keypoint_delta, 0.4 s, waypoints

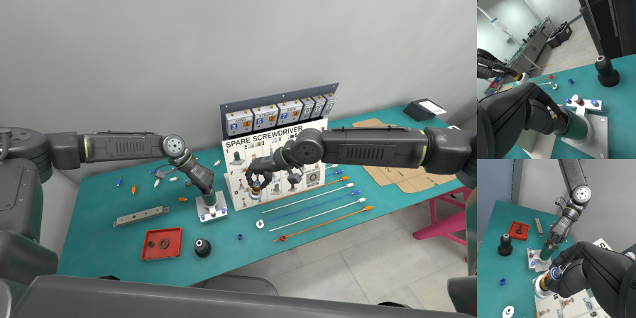R 56 480 271, -10 97 -22, -91 0 41, 15, tips 12 25 104, 20 51 105, 5 53 105, -9 36 47, -18 35 43. L -121 567 296, 0 100 0, -89 0 45, 0, tips 11 -31 104, 14 -49 105, 6 -37 54, -8 -33 50, -18 -33 45. Base. Head 4 52. Camera 700, 0 79 61, 100 0 0

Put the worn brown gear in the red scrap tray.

R500499500487501506513501494t503525490i498488495m499487494r500500500l501499501 L497478497499500500499500501t504486495i502512495m500499498r500499498l500499498 B500500500 E500500
